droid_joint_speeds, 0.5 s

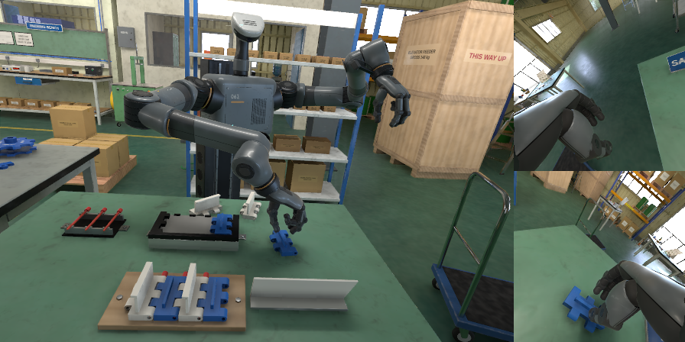R joints 62 67 -65 96 107 -49 -34, 611 -174 57, 0 3 -100, 39 92 3, 24, tips 16 26 124, 25 67 125, 6 67 125, -13 40 66. L joints 67 70 -36 114 70 -92 53, 597 207 326, 0 0 -100, -100 0 0, 38, tips 17 -20 124, 26 -74 125, 6 -74 125, -13 -40 67. Torso joints 634. Base. Camera 1086 -622 458, -76 54 -36, 56 83 8

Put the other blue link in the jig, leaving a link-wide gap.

[-0.05, -0.04, -0.01, -0.04, -0.03, 0.04, -0.03, 0.91, 0.001, 0.015, 0.000, -0.003, -0.018, 0.000, 0.000, -0.021, -0.001, 0.000, 0.000, 0.000, 0.00, 0.00, 0.00, 0.00, 0.00, 0.00, 0.00, 0.60, 0.000, 0.000, 0.000, 0.000, 0.000, 0.000, 0.000, 0.000, 0.000, 0.000, 0.000, 0.000, 0.000, 0.000, 0.000, 0.000]
